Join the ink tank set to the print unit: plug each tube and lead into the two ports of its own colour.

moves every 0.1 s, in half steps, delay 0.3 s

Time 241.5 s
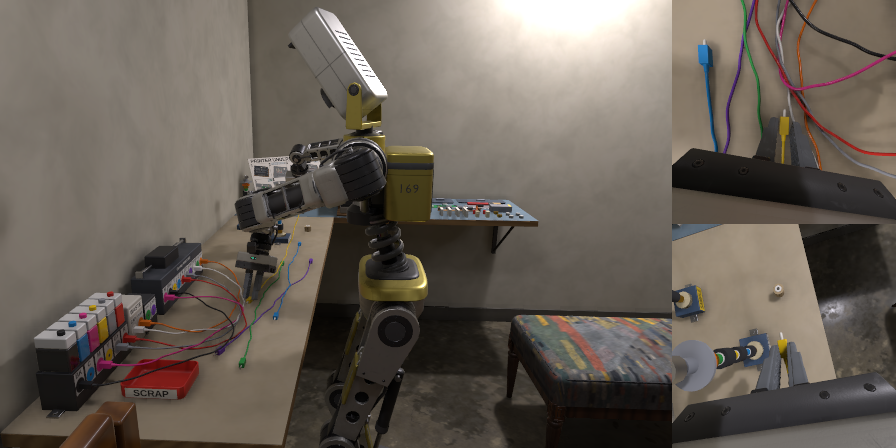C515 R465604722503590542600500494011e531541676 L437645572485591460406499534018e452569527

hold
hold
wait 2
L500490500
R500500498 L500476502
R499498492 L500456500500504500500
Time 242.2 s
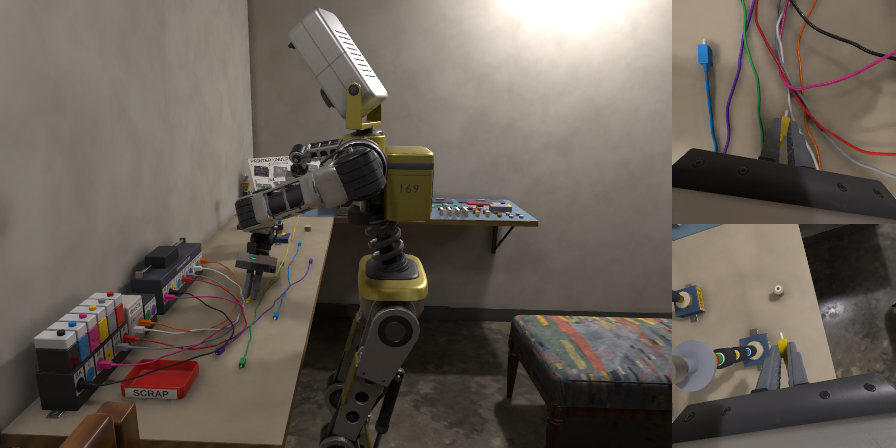C515 R465604722503590542600500494011e531541676 L437645572485591460406499534011e452569527

R497498484500496500500 L498436498500508500500
R490498465500488500500 L493418485498516500500
R482498444500482500500e509506496 L489410473498524498500
R472496422500476500500e508508499 L484418456500526498500
R467496406498472500500 L482430444500526500500
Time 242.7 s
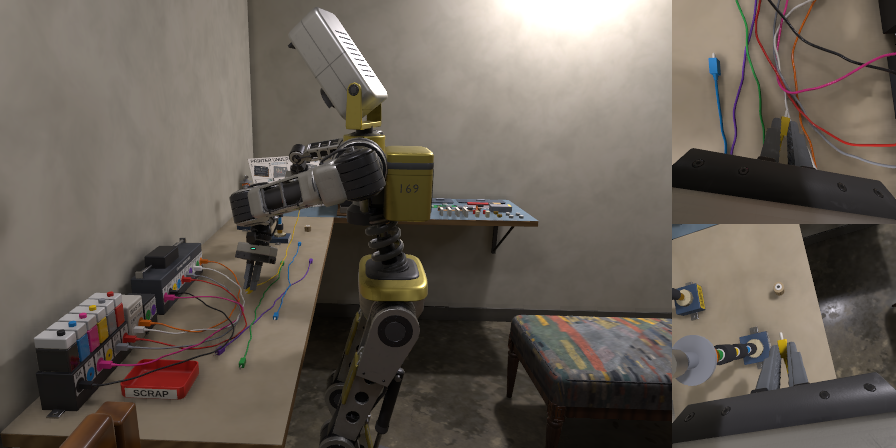C515 R465604720501590543600500496011e532541676 L437633572483591461408499539011e446561523

R466498400498470500500 L479444439498524500500e472438436
R466500398500470500500 L481458438498522498500e480442434
R464500399500472498500e476500504 L481468436500522498500e485458429
R462500399498472498500 L478474435500522500500
R462500399498472500500 L478478435498520500500
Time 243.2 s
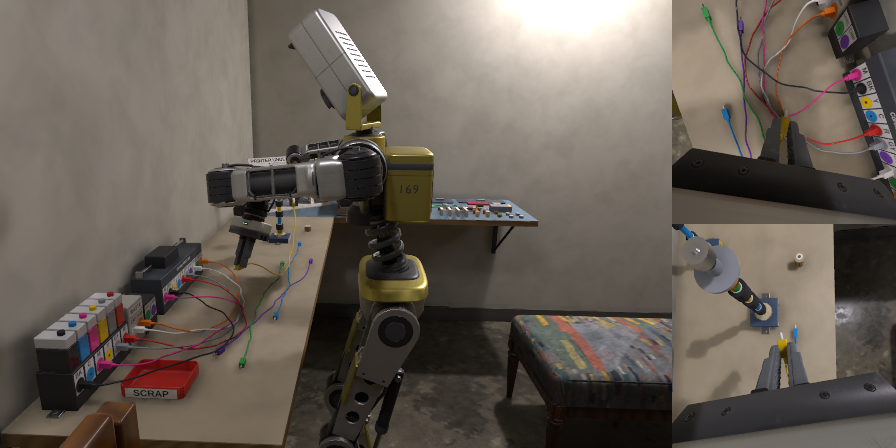C515 R456603693489590541597500524011e532541676 L432612556473590467421500562011e438545505

R464500399500472500500 L479480437500520500500
R464502399500472500500 L478486435500520500500
R462502399500472500500 L478488435500520500500
R462504399498472500500 L478490435500520500500
R462504399498472500500 L476492435498518498500
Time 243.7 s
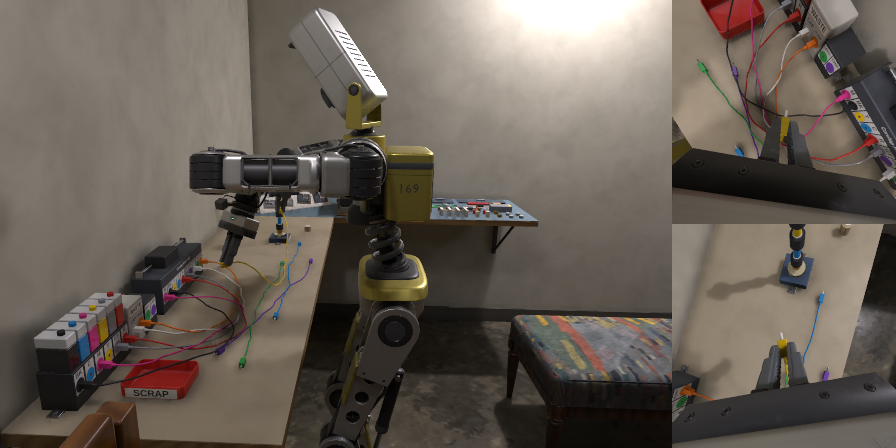C515 R446603667480591538588500547011e520541678 L426606540468591473434499575011e437538483

R462504399500472500500 L476496435498518498500
R460506399500472500500e407498480 L476498435500520500500e531506421
R458506398500472500500 L476500433500520500500e536506418
R458508400500472500500 L476504433500520500500
R460510399498470500500 L474506435500520500500
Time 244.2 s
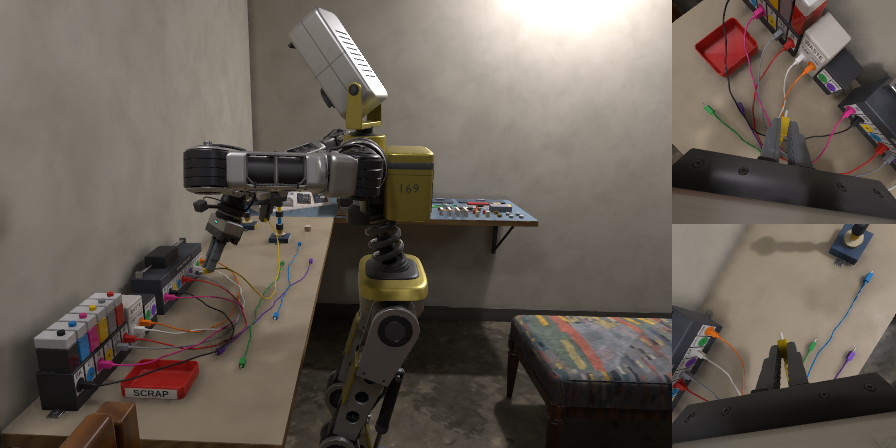C515 R436604639471591531572500569011e496542675 L420604522463591478450500586011e443535462

R460512399498470500500 L474508435500520500500
R458514402500472500500 L472510436500520502500
R456516402500472500500 L470514436500520502500
R454520402498472500500 L469518438498520500500
R455522404498472500500 L469524438498520500500
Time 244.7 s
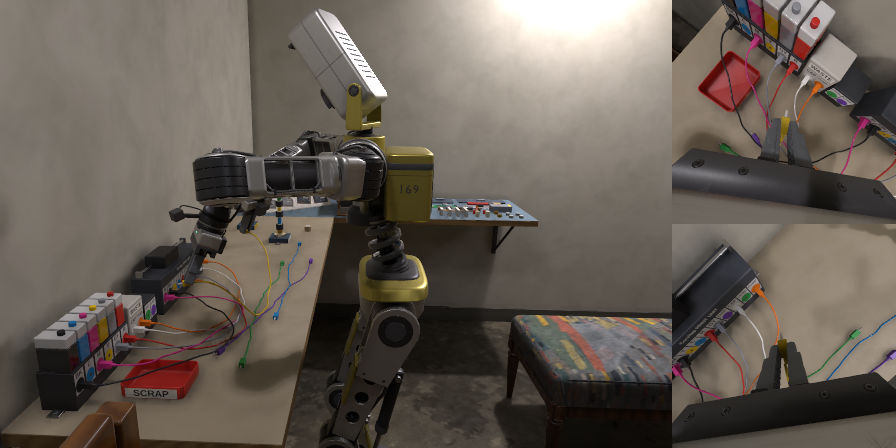C515 R424607611464591522551500586011e471543662 L413606503460591486468500595011e456536443

R453528407500470500500 L467530441500522500500
R452534411500470502500 L466536443500522500500
R449544420498470502500 L460546448500522500500e516508487
R445554431498472500500 L456554457500524500500
R446564449500478500500 L454566470500520500500
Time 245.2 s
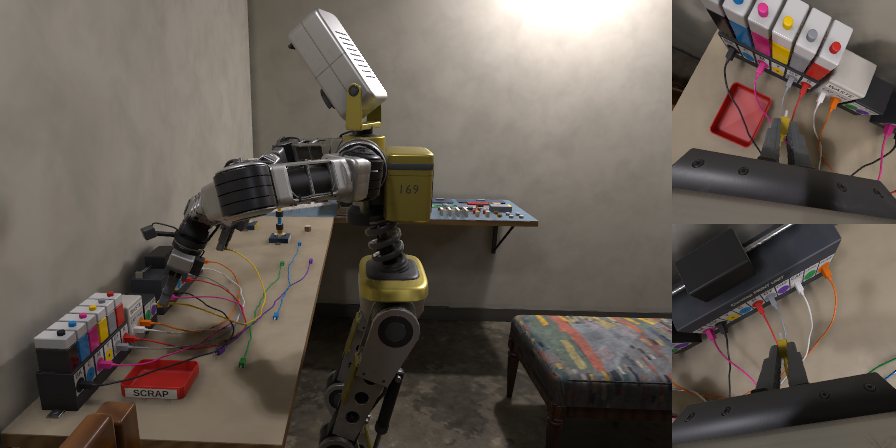C515 R410614582459591510523499597011e455548643 L403614485458590495489500599011e466539433

R450572468500484500500 L456574481500514500500
R457564487 L460562493
R466548502 L465546500
R472528505 L474526503
R478510504 L480510502
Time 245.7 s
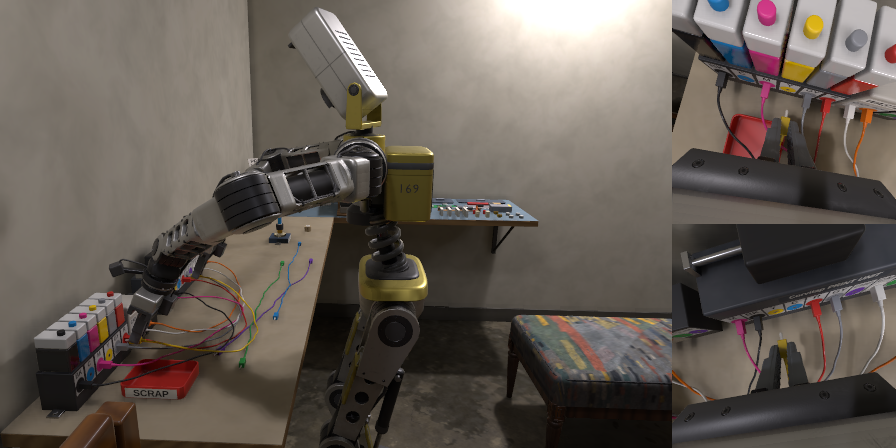C515 R397630569459591502505500600011e449557629 L392630477458591502505500600011e462545436

R488502502 L488500500
hold
hold
hold
R498500502500500502500 L498502500
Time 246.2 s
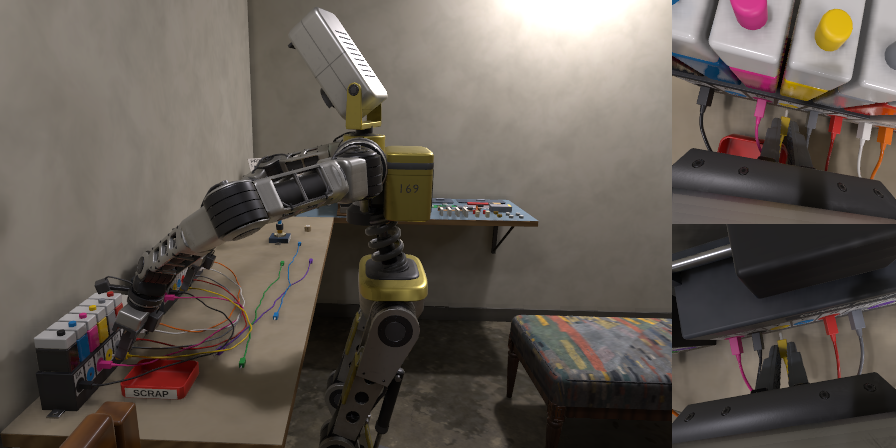C515 R391635569458591502505500600011e449559626 L386635477458591502505500600011e459547439

R496502503 L496502501
R492502501 L492502501
R488500500 L488500500
R486498500 L486500500
R484498501500500502500 L484500503
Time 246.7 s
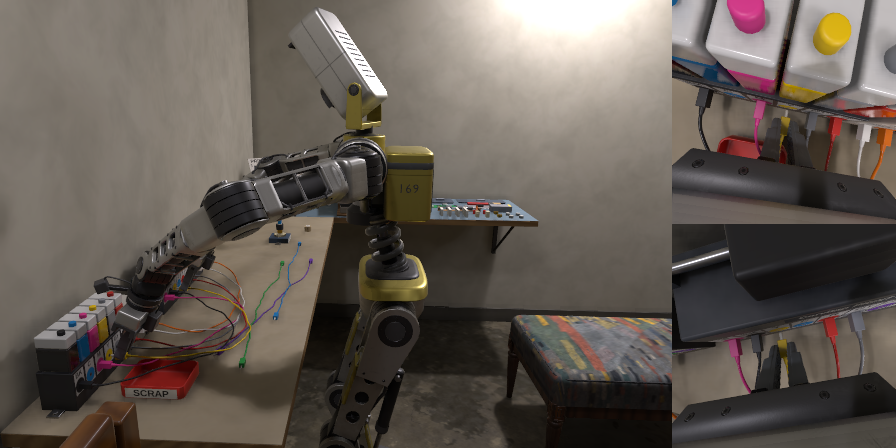C515 R391636570457590502505500600011e449559626 L385635477457590502504500600011e458547440

R476500500 L476500502501502504500
R470500501499500506500 L468500502501502506500
R464500502 L462500503499500508500
R458500503499498508500 L460500501499500508500
R456500504500498510500 L454500502502500510500
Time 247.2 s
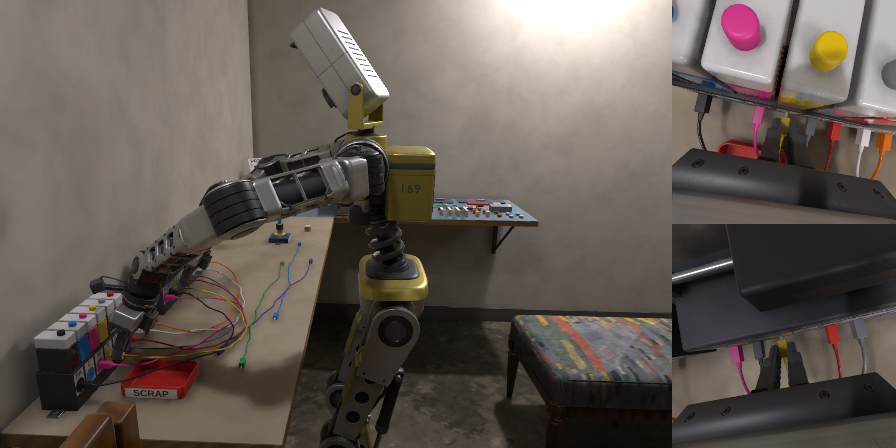C515 R389635570458591502505500600011e448559624 L384635477458591502505500600011e457548442

R458498503500500510500 L458500501
L458500501502500510500
hold
hold
R470500501499500508500 L470500501501500508500
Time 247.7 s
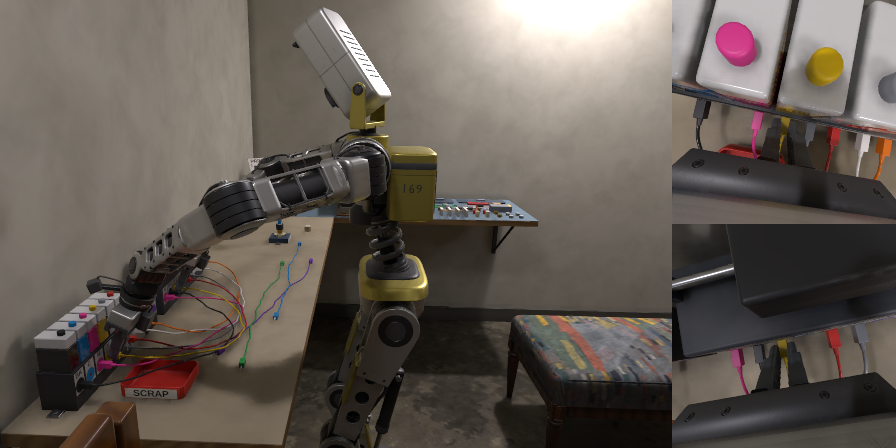C515 R387635570458591502504500600011e448560623 L382635477458591501505501600011e456548443

R482500501499500506500 L484500501501500504500
R494500501501500504500 L494500501500500502500
R504500501500500502500 L504500499
R504500501 L504500501500500500500
hold
hold
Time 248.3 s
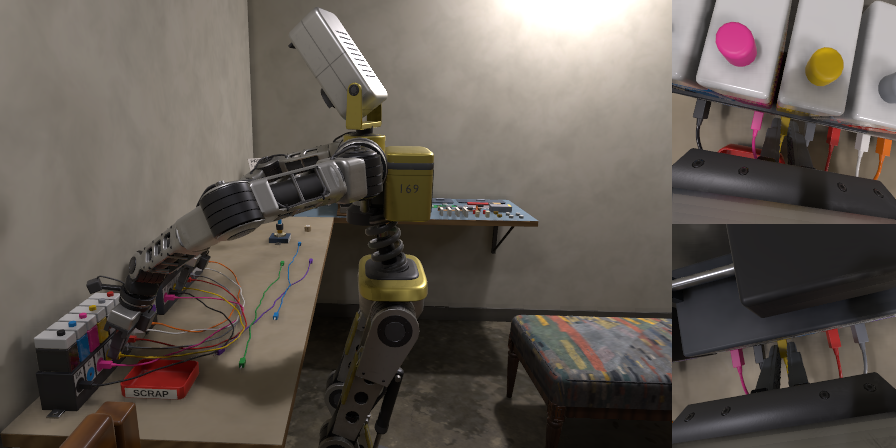C515 R387635570457590502504500600011e448559625 L382635477457590502505500600011e457548441

R502500500500500500510 L502500500500500500510
R500498500 L500500500
R504490501 L504492501
R509480503 L511480502e506482491
R523468514500508500500 L523466506500490500500
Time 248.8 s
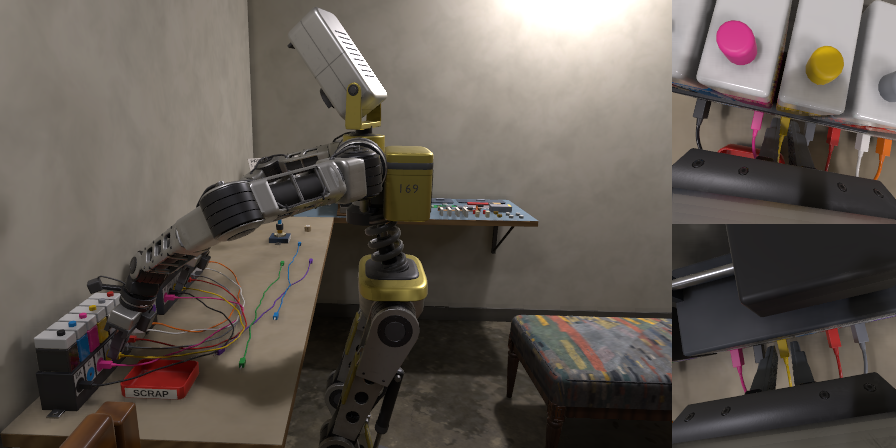C515 R388635570457590502504500600021e448559625 L383635477457590501505501600021e457548442

R536458532500518500500 L537458516500478498500
R546460555500526500500 L548460530500470498500
R552470574500530498500e525474563 L556470541500466500500
R554480588500532498500 L559478548500464500500
R555486594500532500500 L560484552500464500500
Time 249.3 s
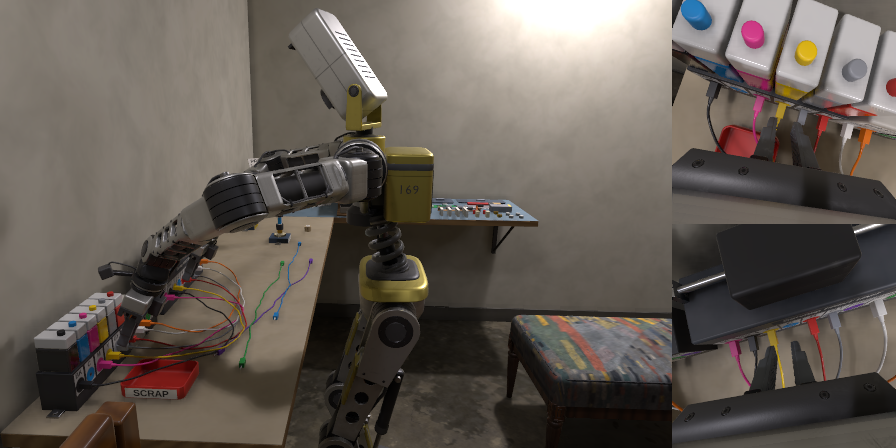C515 R395626577457590507516500599021e451554634 L391626481458591495490501600021e459543439

R556492596502532500500 L558492555500466500500
R554494596502532498500 L557496557500466500500
R554498596500532498500 L556498555500466500500
R552500598500532500500 L554498555500468500500
R552500598500530500500 L554502555502468498500
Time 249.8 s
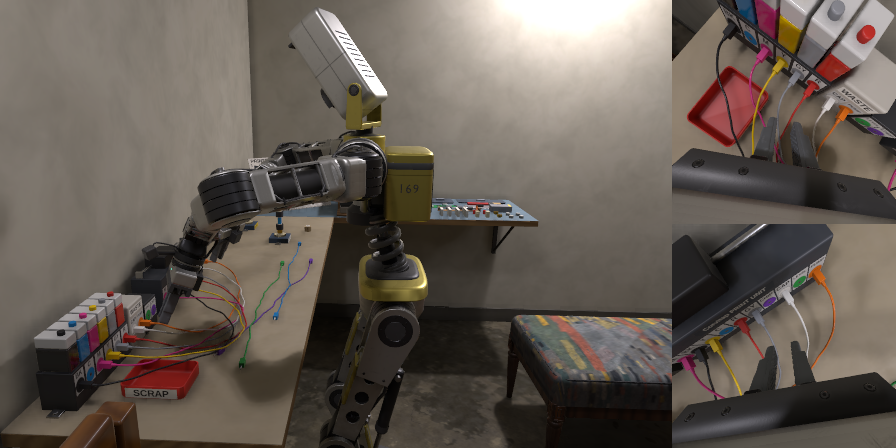C515 R411622602462590520545500589021e463550653 L407622496461590482458501591021e454543445

R552502596500530500500 L554502555502468500500
R552504596502532500500 L556504555500468500500
R550504599502532498500 L554506555500468500500
R550504599500530498500 L552506554500468500500
R550506599500530500500 L552506554500468500500
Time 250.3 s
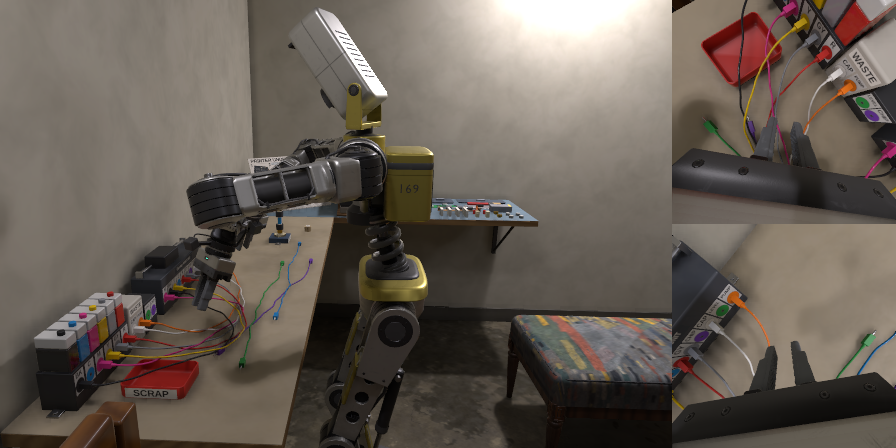C515 R425623630469590530570500572021e482549668 L422622511469591471433500574021e445549459

R550508597500530500500 L552508554500470500500
R550508597500530500500 L552510554500470500500e488524567
R550508599500532500500 L552510554502470498500e488508571
R550510599500532500500 L550510552502470500500e489492573
R548512597502530500500 L548512550500472500500e493494572
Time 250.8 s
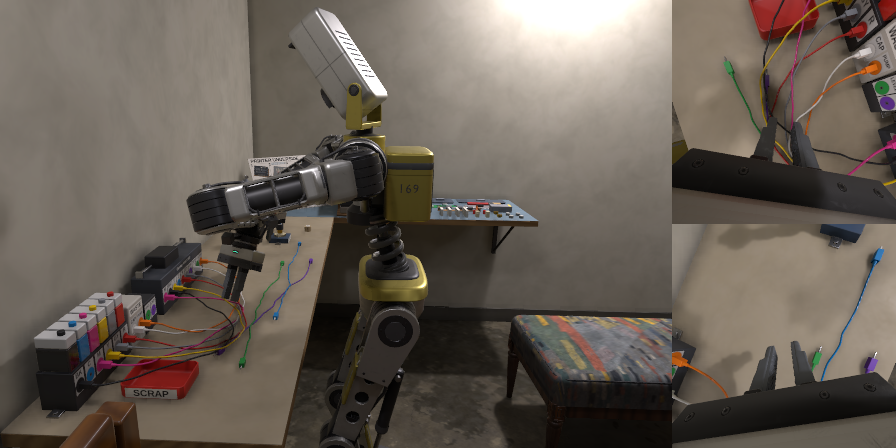C515 R439624657479591537588500548021e504546676 L437624526479590463414500551021e440556477

R547514595502530500500 L548514550500472500500e499508565
R547514595500530500500 L547516549500472500500e503508562
R548516597500530500500 L546516545500472500500e506508558
R545520596500530500500 L541520539500472500500e510520545
R542522588500530500500 L538524534502476500500e512528534
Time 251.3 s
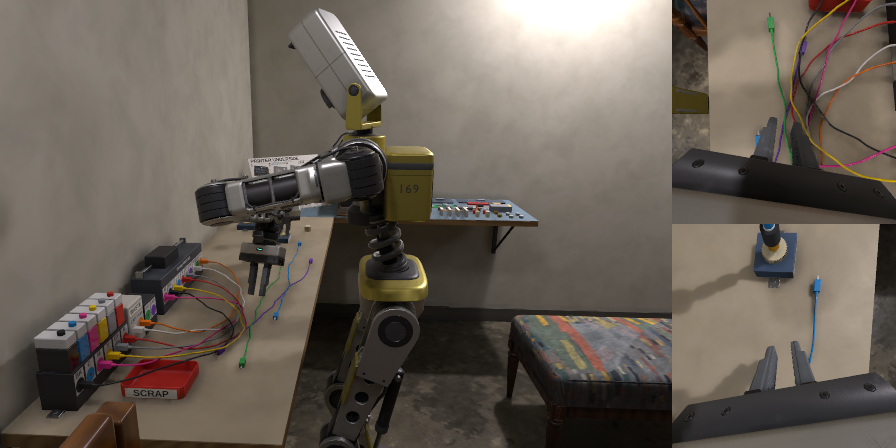C515 R452628684491590542598500520021e518543678 L451628541490590459403500525021e439557497

R531524574500520500500 L527528517502484500500
R520526557500510500500 L514528501
R511522537 L507524493500498500500
R504516522 L502516489
R502510510 L500508490
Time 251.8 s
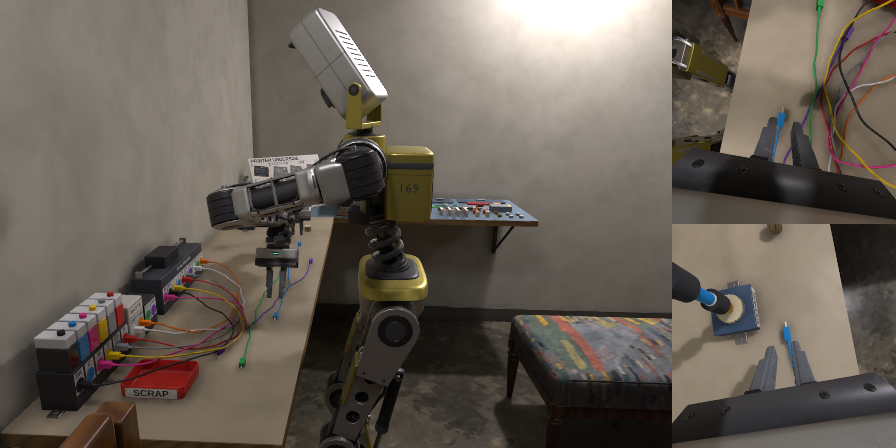C515 R462634707501591542600500498021e520542678 L459634547497591458400500507021e441562505

hold
hold
hold
hold
R498508498 L498510502
R498520498500502500500 L496520503
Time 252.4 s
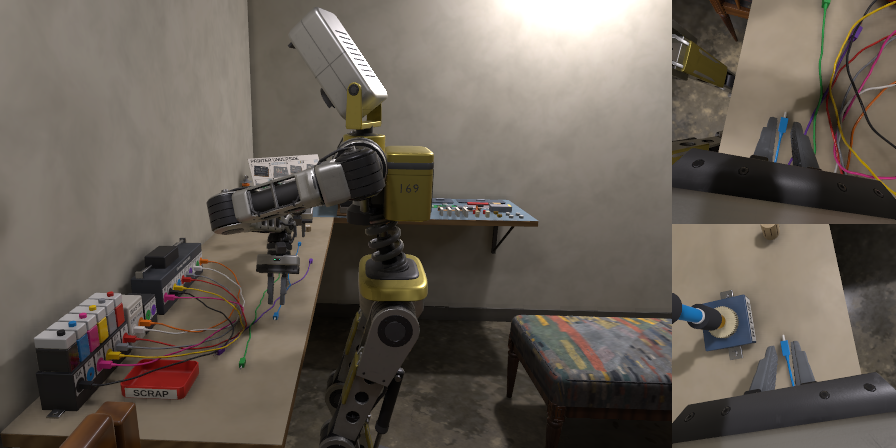C515 R463637710501591542600500498021e519543678 L460637545497591458400500507021e441564504

R500528500 L498526502
R500530500500502500500 L498530500
R500526498 L498526500
R500520500 L500520502
R500512500 L500512500
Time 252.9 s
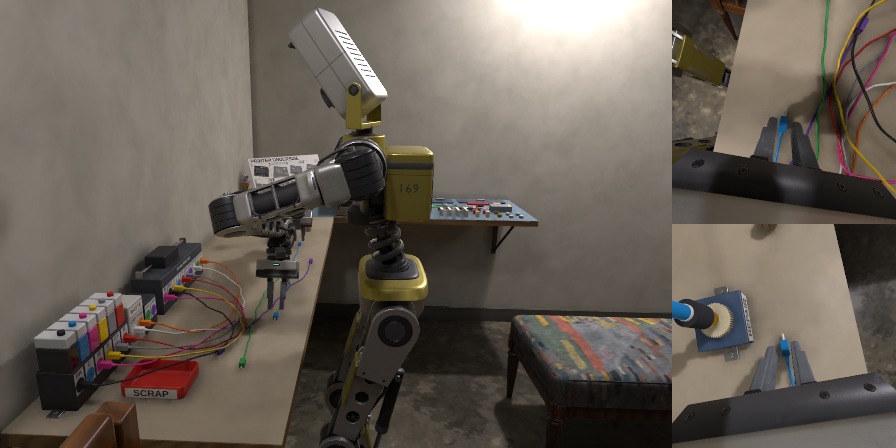C515 R463642709501591542600500497021e515544678 L459642546497590457400500507021e442566504

L500504500
R500500500 L500502500
R500500500500500500479 L500500500500500500479
L500500500
hold
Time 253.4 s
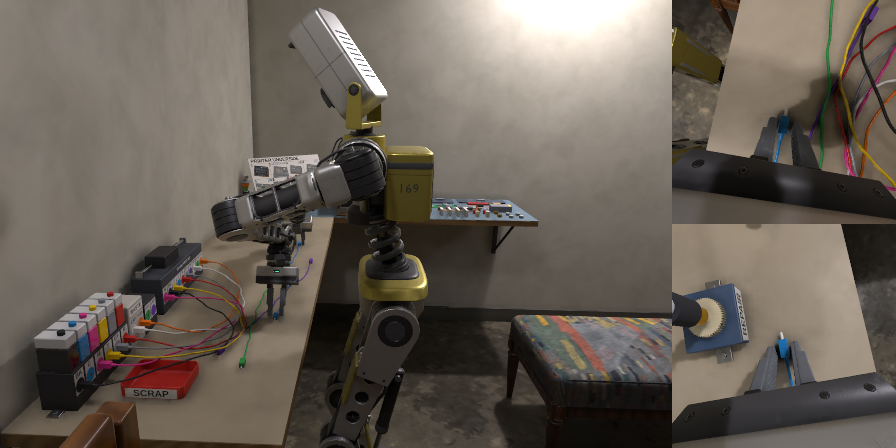C515 R463645709501591542600500497021e513545677 L459645546497591458400500507021e443568505

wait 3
R500490500 L500490500
R500478498 L500476500
R499458494500498500500 L498456500500502500500
R496438489500494500500 L496438501500508500500
R491422473500484500500 L490422492500518500500
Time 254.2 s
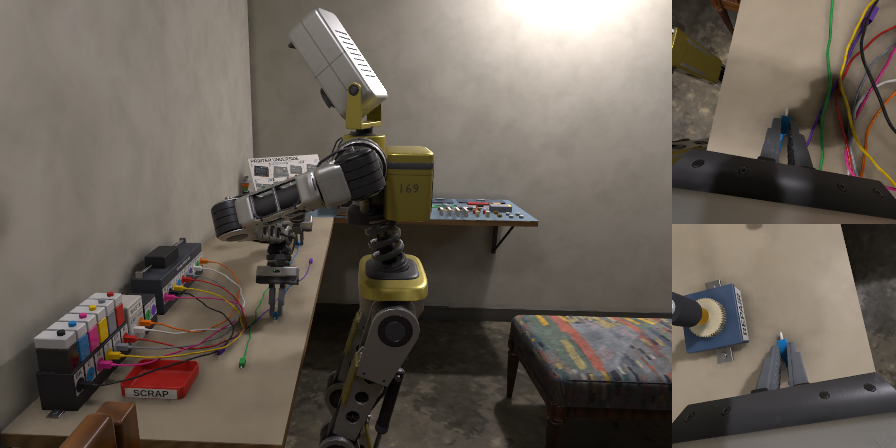C515 R463644709501591542600500497011e515544678 L459644546497591458400500507011e443566505

R484416458500476500500e552486497 L484416478500526500500
R477420441500472500500e544496494 L478422465500530500500e480418469
R473432428500470500500 L472430454500530500500e485414460
R467444418500468500500 L468442447498530500500
R466454411500470498500 L465454441498528498500
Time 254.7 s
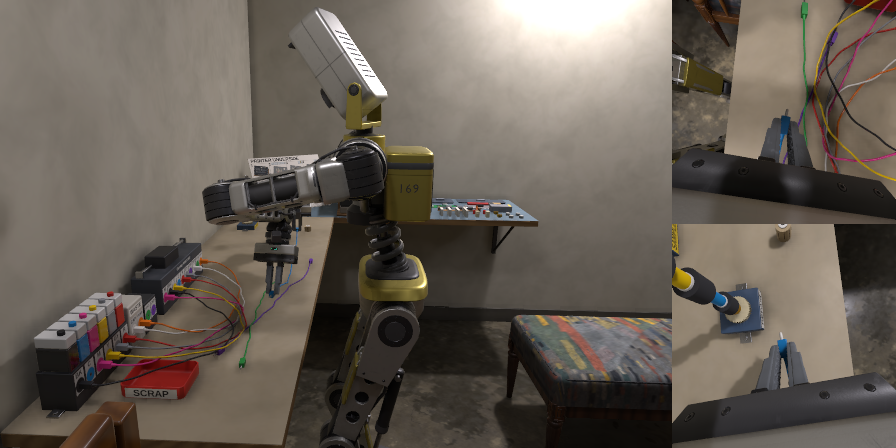C515 R460624702495591542599500511011e528541677 L457624543490591459403500522011e438551499

R463462407500470498500 L463462438500528500500
R463470405500470500500 L460468436500528500500
R463474403500470500500 L460474434498528500500
R461478403500472500500 L460478434498528500500
R458484402498472500500 L458484432500528500500
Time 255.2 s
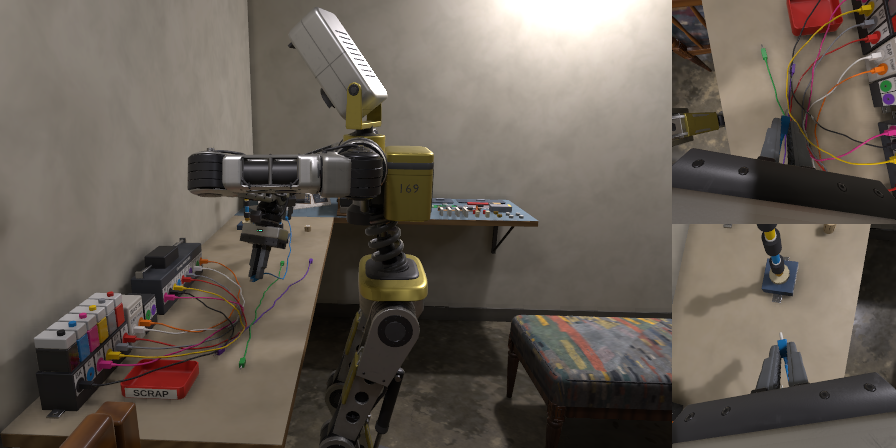C515 R451610678483590539592500540011e525540677 L447610527479591464413500549011e438536480

R458488402498470500500 L458488432500528500500
R460492401500470500500 L458490432500528500500e547492408
R458494402500472500500 L457492430500528500500
R456496400500472500500e410502483 L455496431498528500500
R458500400500470500500 L456500433498528500500
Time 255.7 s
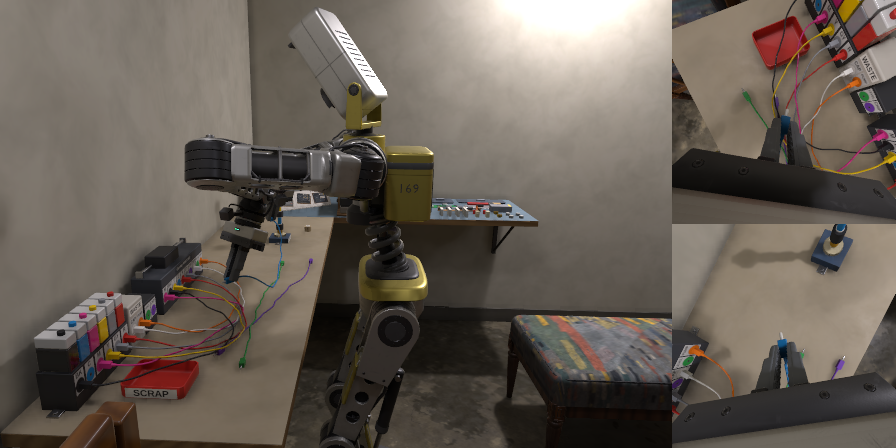C515 R440605650473590533577500564011e507543677 L436605508470591470429500571011e448531454

R456504402500470500500 L453504431500528500500
R456508402498472500500 L453508431500528500500
R454510402498472500500 L454510433500528500500
R455514404500470500500 L454514435500528500500
R453520405500470500500 L450518436500530502500
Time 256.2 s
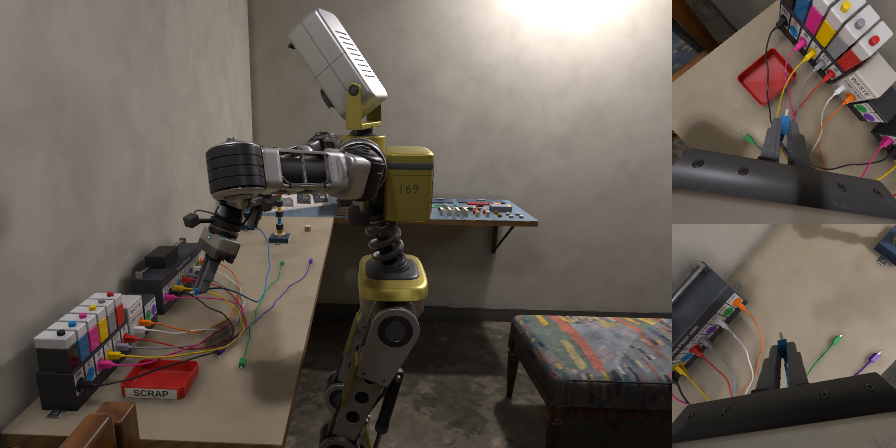C515 R428605623465590524556499583011e482544669 L423605489464591479450500587011e465532434

R451524407498470500500 L450524436500530500500
R450530411498470500500 L448530438498530500500
R449538416500470500500e446514438 L447538442498530500500
R446548424500470502500 L445548451500532500500e500522498
R444558435500472502500 L444558457500532500500
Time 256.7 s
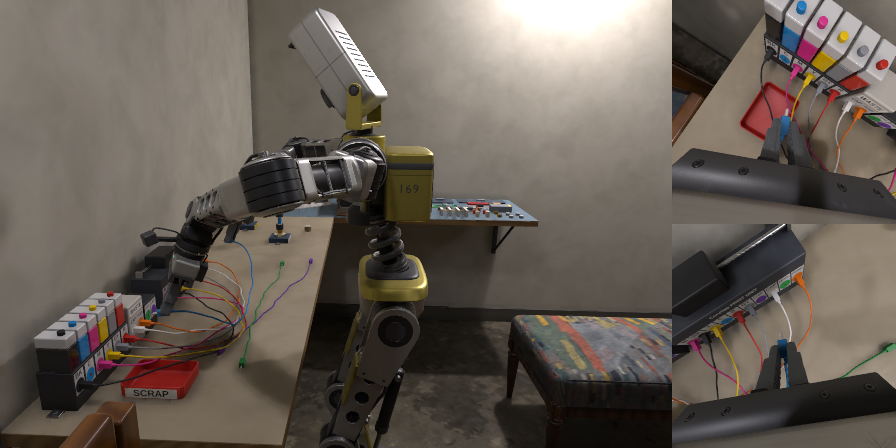C515 R415611596460591513531500595011e462549653 L409611471459591490476500597011e477536426

R447570454498478500500 L446568471500524500500
R451574474498484500500 L449572485500516502500
R458564491 L459564495
R465548500 L466548502500504500500
R472526505 L472526503
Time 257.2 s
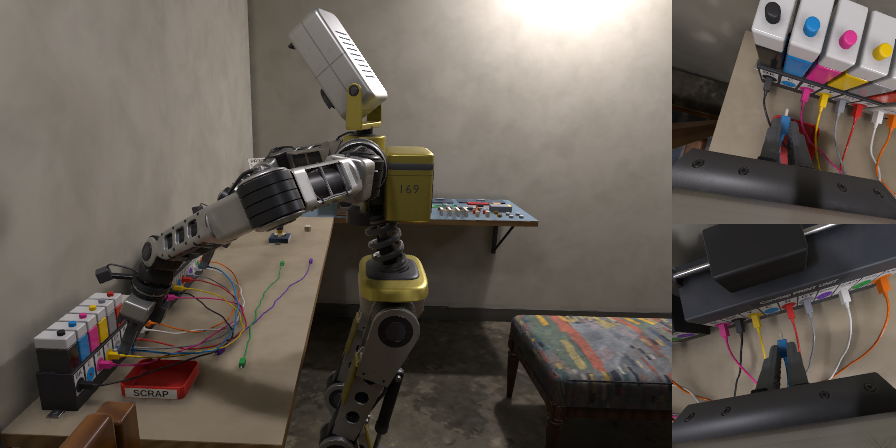C515 R400627578458591503507500600011e453557638 L394626459458591501502499600011e471542429

R478510504 L480510503
R488502502 L490502502
hold
hold
L498500500
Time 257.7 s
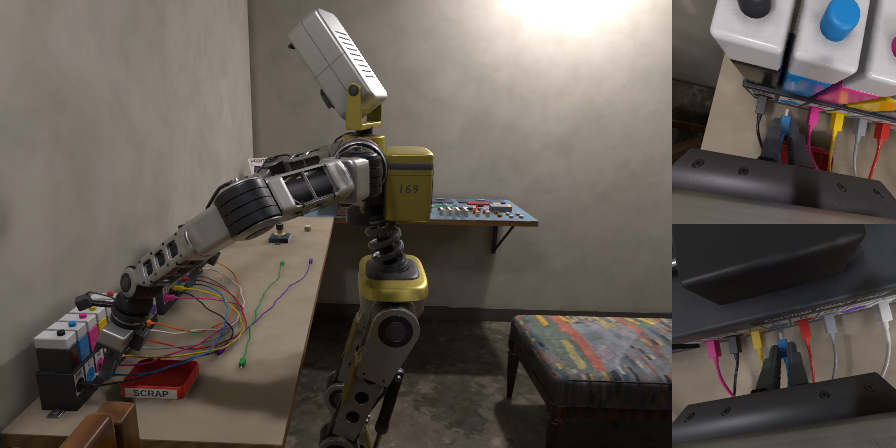C515 R392635578458591502505500600011e452560633 L386635459458591503505499600011e464545434

R496500501 L496500499498498500500
R492500499 L492500499
R488498500 L488500502
R486498502 L486500502
R484500501 L484500501
R476500502501500504500 L476498502501502504500
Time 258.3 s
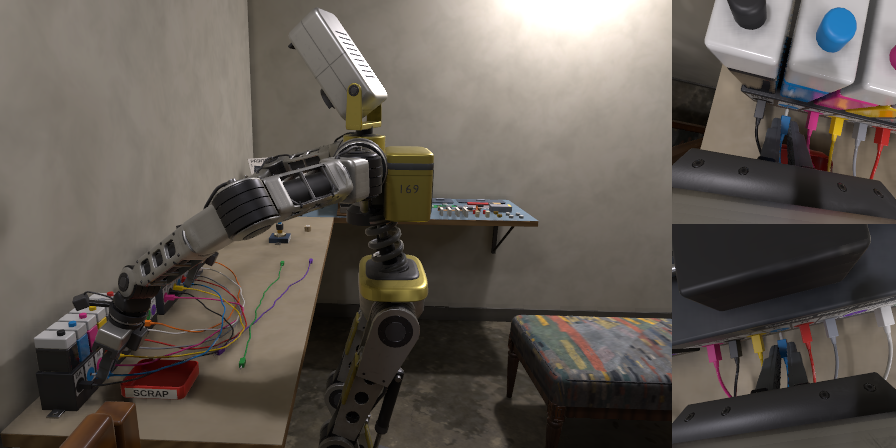C515 R391635578458591502505500600011e452560633 L385635459458591501504500600011e463546436

R468498502 L468498502
R462500503501500508500 L462498501501500508500
R458500501500500510500 L458500501500500510500
R454500502 L452500502500500512500
R450500503 L449498501
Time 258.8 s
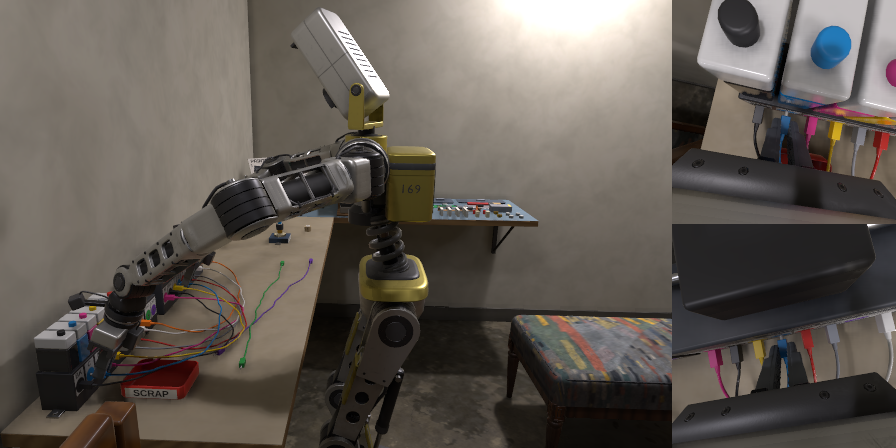C515 R389635578459591503505499600011e451560631 L383635459459591502505500600011e461546437

R454500502
L456498502
hold
L456498502
R458498501 L458498501
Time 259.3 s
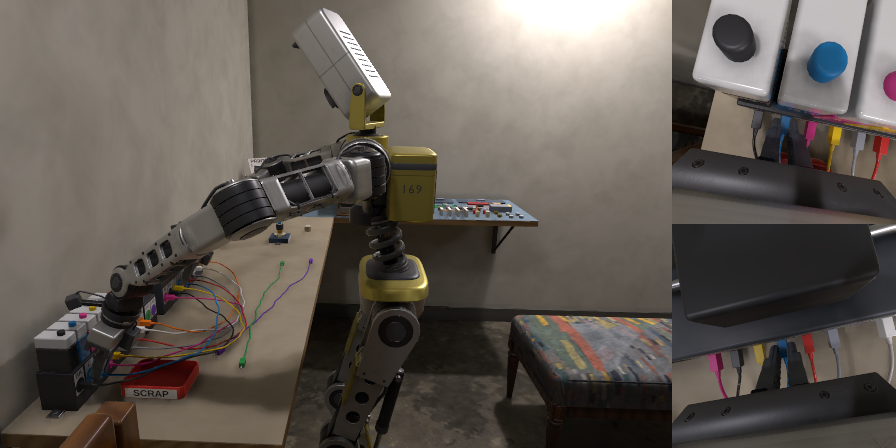C515 R388635578459591503505499600011e450561630 L382636459459591501505501600011e460547438

R470500501499500508500 L470498501501500508500
R482500501499500506500 L482498501501500506500
R494500501500500502500 L494500501500500502500
R504500499 L502500500500500500500
R504500499500500500500 L504500499
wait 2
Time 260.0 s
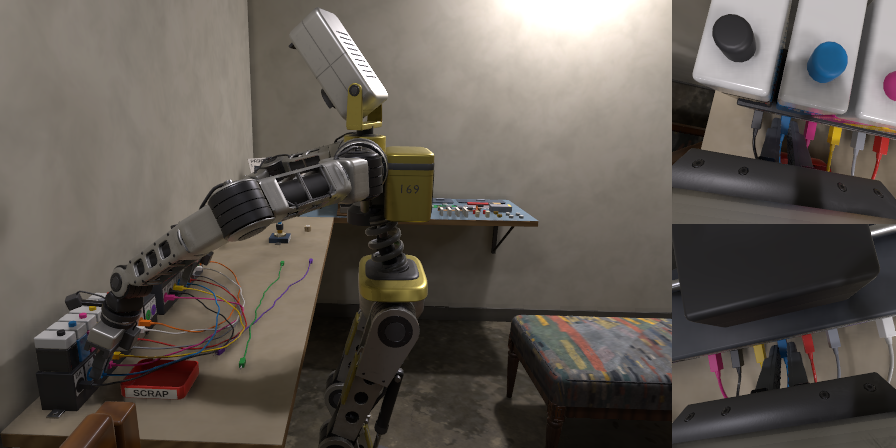C515 R388635578458591503505499600011e451560631 L382636459459591501505501600011e461546437

R502500500500500500510 L502500500500500500510
R500498500 L500498500
R504492499 L504490499
R508482501500502500500 L506482501500496500500
R519470507500510500500 L519470503500488500500
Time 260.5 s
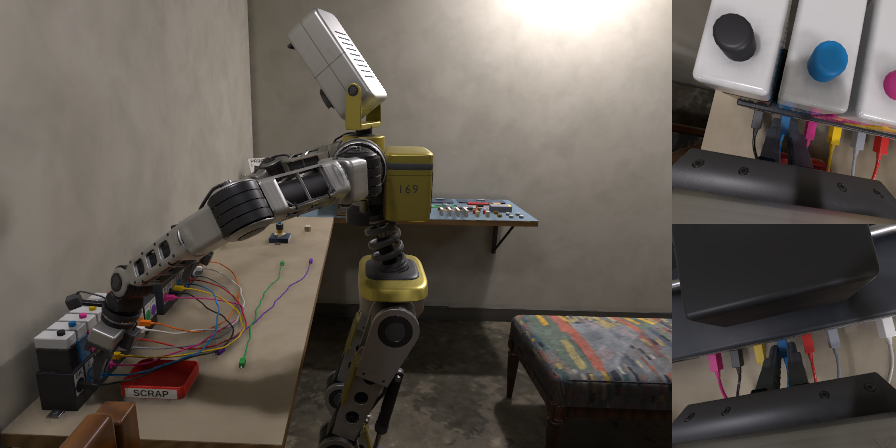C515 R388635578458591503504499600021e451560631 L382636459458591501505501600021e462546437

R529460513500516500500 L531460505500478498500
R536462522500524500500 L538462508500470498500e518476485
R540470530500528500500 L543470513500466500500e514480487
R543480537500530500500 L546478518500466500500
R546484541500532498500 L549484522500466500500
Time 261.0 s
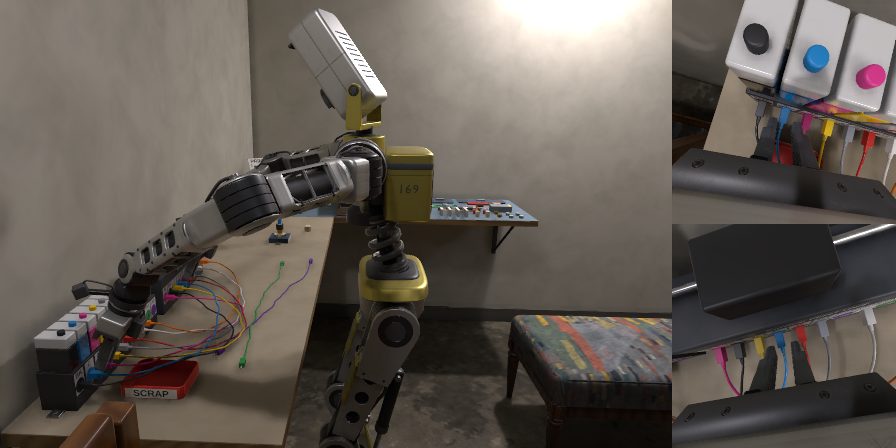C515 R393628580458591506513499599021e452556636 L387628460459591496492501600021e466541433

R545488545500532498500 L549486524500464500500
R547492549500532500500 L549490524500464500500
R548496550500532500500 L551496525500464500500
R548498550500532500500 L554500527500464500500
R550500552502532500500 L552500527500464500500
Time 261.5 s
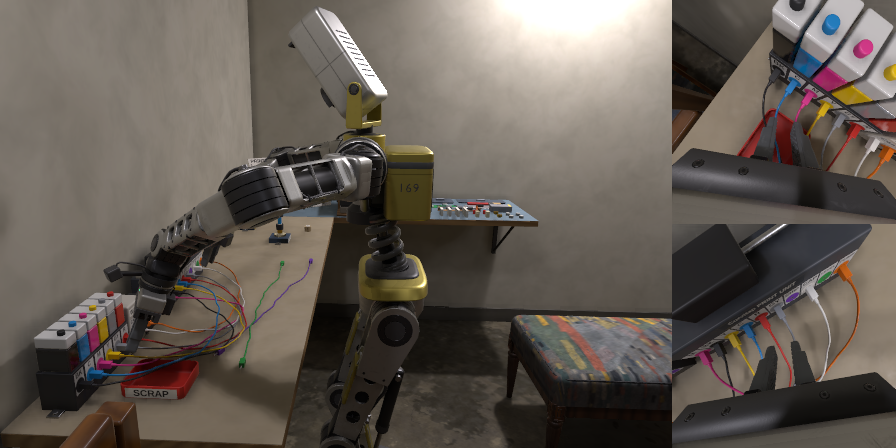C515 R405623591462591518542500591021e457554645 L400622466462591483460501592021e468540431

R550502554502532500500 L552502527500464500500
R548504554500532500500 L552504529500464500500
R549506556500532500500 L552506529500464500500e477504518
R549508558500534498500 L552506527500464500500e475504521
R549508558500534498500 L554508529500464500500
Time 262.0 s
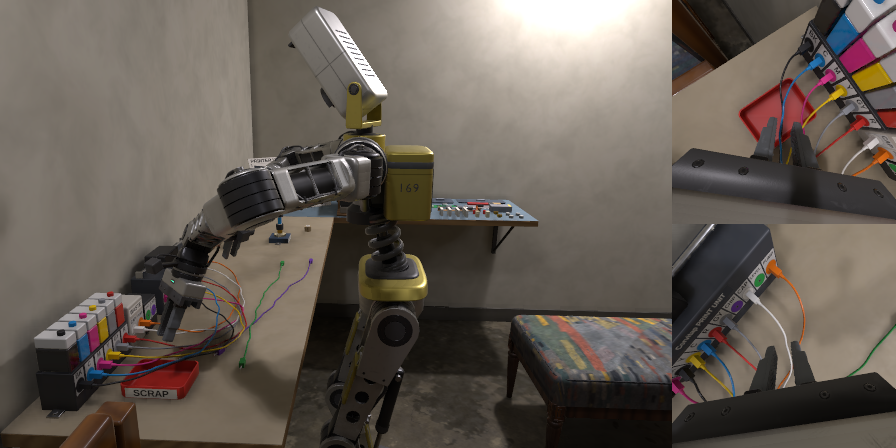C515 R419622606469591529568500573021e465554655 L415622473470591471431501573021e465542434

R551508558500534500500 L554510529502464500500
R551510558500534500500 L552512529502464500500
R551514560502536500500 L552514527500464500500
R549514560502536500500 L552514527500464500500
R549516560500534500500 L549518526500466500500
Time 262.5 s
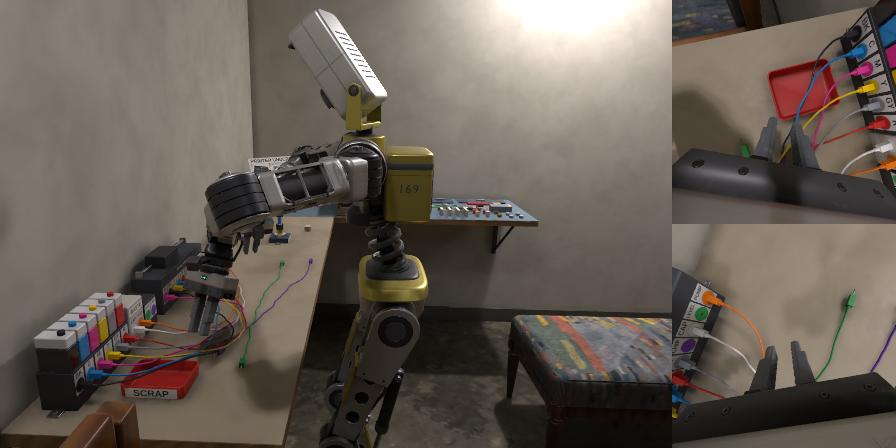C515 R433624622480591537588500548021e477555664 L430624481481591463411500545021e458545440

R547518561500534500500 L547520524500466500500
R543522559500536500500 L542522519500468500500
R538524556500534500500 L537524512500470500500
R529528550500522500500 L525528502500480500500
R518530542500512500500 L513530494500492500500
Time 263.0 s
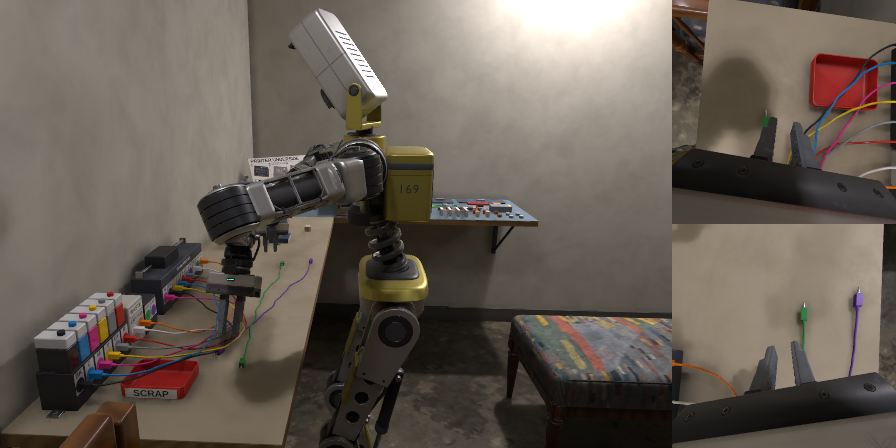C515 R446629639493591542599500515021e490554672 L443629488494591458401500514021e454552446

R507524529 L506524489
R503516520 L504516487
R501508508 L501508492
R500502502
L500500500
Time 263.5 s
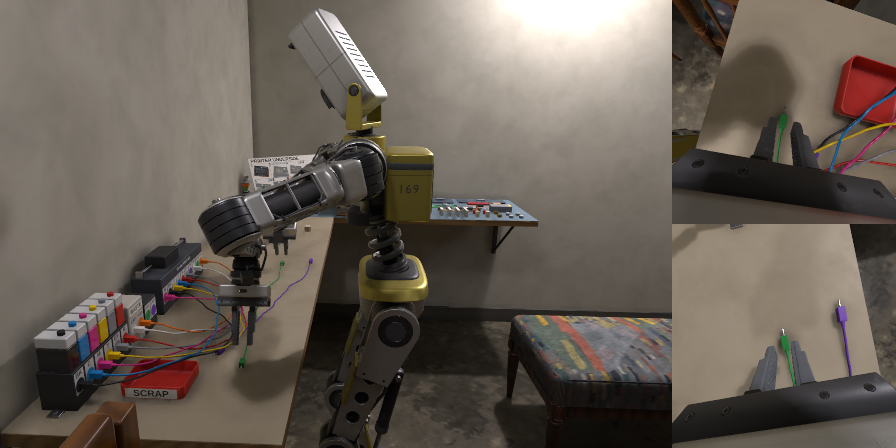C515 R452636650500591542600500500021e497553674 L448636488499591458400500501021e455556446

hold
R500502500 L500502500500498500500
R500510500 L500510500500496500500
R498518500500500498500 L498518502500496498500
R498526500500502498500 L498526502500496498500
R500530498 L496530503502494500500
